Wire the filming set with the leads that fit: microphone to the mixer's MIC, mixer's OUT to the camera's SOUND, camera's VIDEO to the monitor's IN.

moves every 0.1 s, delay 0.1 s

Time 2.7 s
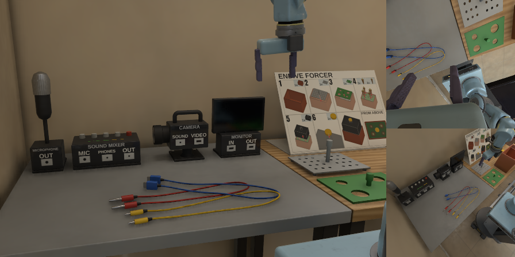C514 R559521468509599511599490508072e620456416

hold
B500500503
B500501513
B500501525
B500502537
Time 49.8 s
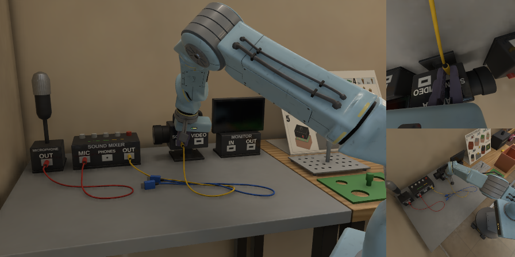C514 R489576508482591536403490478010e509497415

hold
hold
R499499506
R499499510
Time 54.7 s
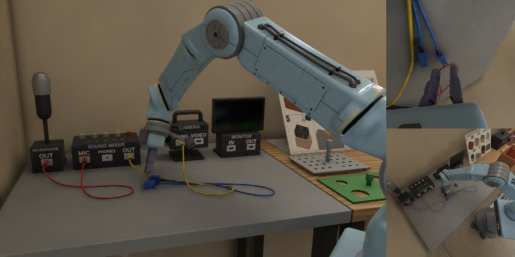C514 R471581460482589459525464410021e518491423

R511499512522524505500e505472470
R510499511518519506500e505479477
R507499508512513505500e505487486
R503499504506507503500e503493494
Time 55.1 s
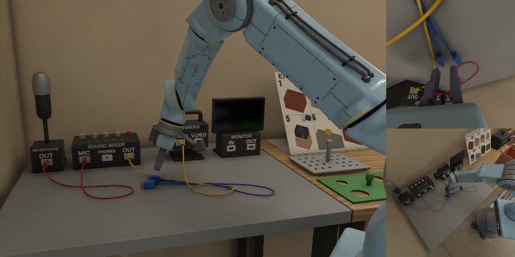C514 R476580465468595497494495400021e520480410

Re501498498
hold
hold
R500500500
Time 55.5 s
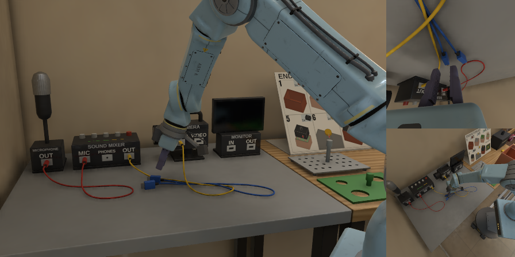C514 R476580466466594504488500401021e521478409

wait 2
R488501502
R477502505500500499500
R476508505
R482513504
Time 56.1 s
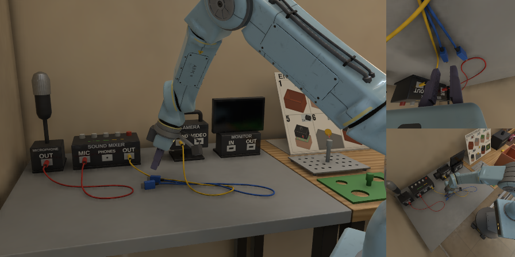C514 R472581467466594504488500401021e518481409

R491518502
R499520500
R508515499
R513508500
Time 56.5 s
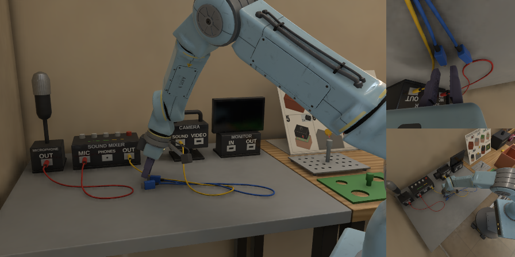C514 R467588468467594504488500401021e514487411

R508502500
R503501501
hold
hold
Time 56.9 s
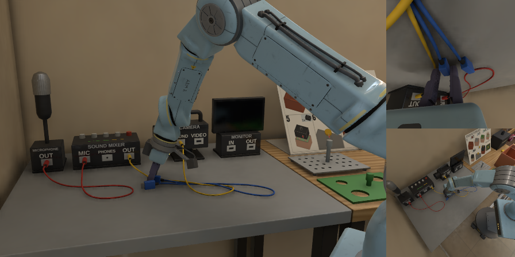C514 R470590468467594504488500401021e515486413

R500500500500500500479
hold
hold
hold
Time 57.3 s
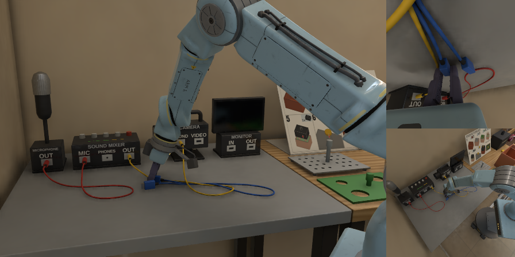C514 R470590468467594504488500401012e515486413

hold
hold
hold
hold
